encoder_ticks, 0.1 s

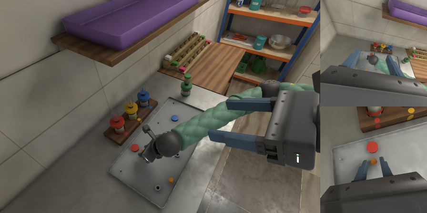R joints 57 29 -76 97 28 -75 69, 864 -38 41, 59 0 -81, 0 -100 0, 35. L joints 126 29 -109 141 51 -87 115, 605 8 487, 88 -3 -47, -3 -100 1, 75. Torso joints 762. Base. Camera 599 232 725, 37 -57 -73, -84 -54 -1
2700,2380,1179,3150,2368,1195,2831,35,3486,2383,811,3652,2624,1054,3359,75,762,0,0,2048

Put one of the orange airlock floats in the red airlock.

2694,2377,1178,3144,2361,1202,2832,35,3486,2383,811,3652,2624,1054,3359,75,762,0,0,2048
